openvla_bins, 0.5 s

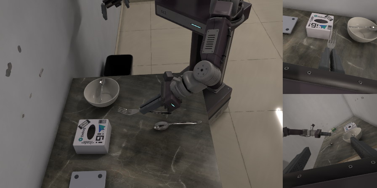R -120 -393 1153, 14 77 -62, -88 38 27, 110. L 10 54 880, -73 45 52, 9 -69 72, 6. Camera 802, -8 -67 -74

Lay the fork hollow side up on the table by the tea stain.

128 128 128 128 128 128 255 198 184 105 124 104 100 1
